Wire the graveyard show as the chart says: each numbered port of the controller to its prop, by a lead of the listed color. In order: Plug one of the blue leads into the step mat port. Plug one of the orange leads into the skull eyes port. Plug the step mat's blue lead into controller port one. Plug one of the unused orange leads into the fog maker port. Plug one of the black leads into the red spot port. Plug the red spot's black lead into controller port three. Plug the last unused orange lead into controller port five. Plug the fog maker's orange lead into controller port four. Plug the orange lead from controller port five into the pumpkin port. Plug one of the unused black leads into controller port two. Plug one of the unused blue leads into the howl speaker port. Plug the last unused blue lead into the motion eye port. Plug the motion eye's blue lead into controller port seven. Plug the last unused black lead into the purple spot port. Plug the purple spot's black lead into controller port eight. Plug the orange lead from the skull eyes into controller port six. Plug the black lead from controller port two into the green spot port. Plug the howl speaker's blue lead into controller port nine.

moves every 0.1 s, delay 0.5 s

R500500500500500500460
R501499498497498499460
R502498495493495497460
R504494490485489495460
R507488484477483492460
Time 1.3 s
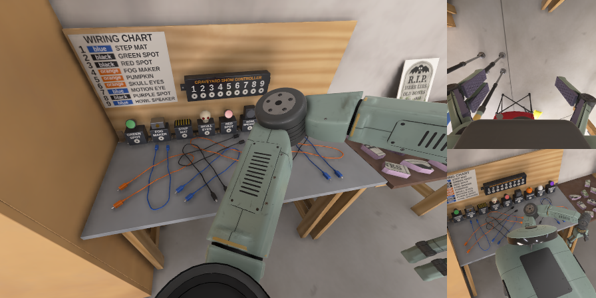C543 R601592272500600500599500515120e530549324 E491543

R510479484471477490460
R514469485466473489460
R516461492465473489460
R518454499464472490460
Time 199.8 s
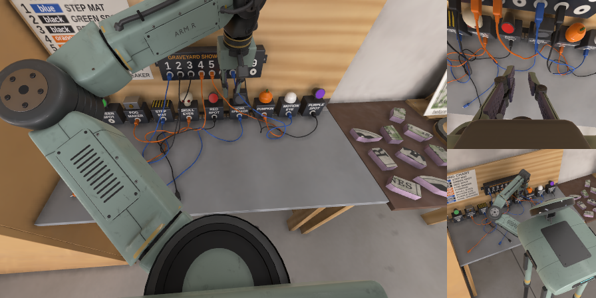C553 R500578363494596526597499525026e432543298 E496552

R445516475499467501500e486502461
R446515475499467500500e488502462
R447515475499467500500e491503464
R448515475499467500500e493503465
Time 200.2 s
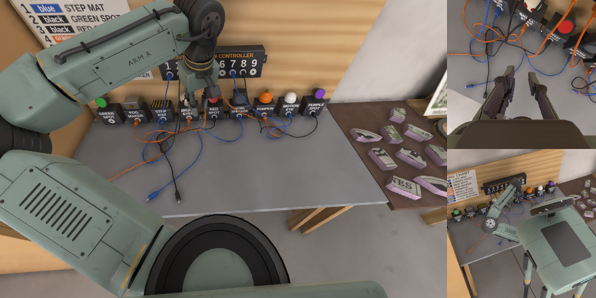C553 R476585352485597521578499563026e420545279 E496552

R448515475500467501500e495503466
R448515475500468501500e496504467
R446516474500469501500e497506468
R445516474499471500500e497507470
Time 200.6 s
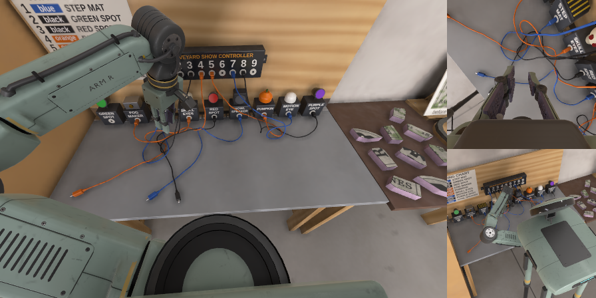C553 R452592341477597510538500593026e415547262 E496552

R443516473499472500500e499507473
R442516472500475501500e499508473
R443516473500479501500e500509475
R442518473500485501500e500512477
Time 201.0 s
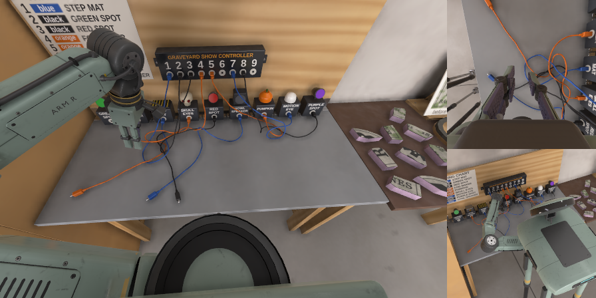C553 R429598330475597498491500600026e413549247 E496552

R444521474500493501500e500514479
R456523480500498501500e500513483
R468523485
R484519493
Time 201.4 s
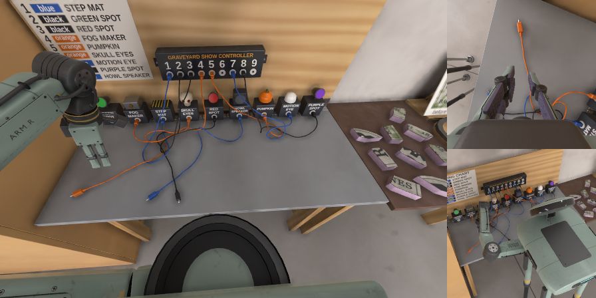C553 R404605318478597488454501589026e412553235 E496552

R495514499
R500508501
hold
hold
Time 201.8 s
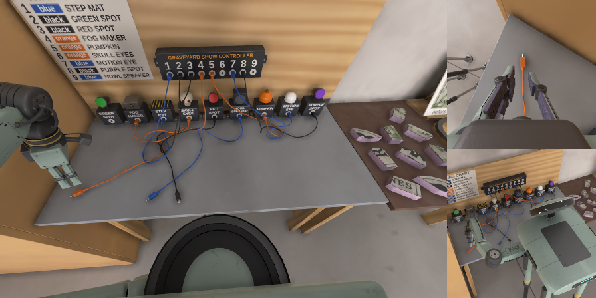C553 R385615309479597486447501585026e412559228 E496552

hold
hold
hold
R500508501
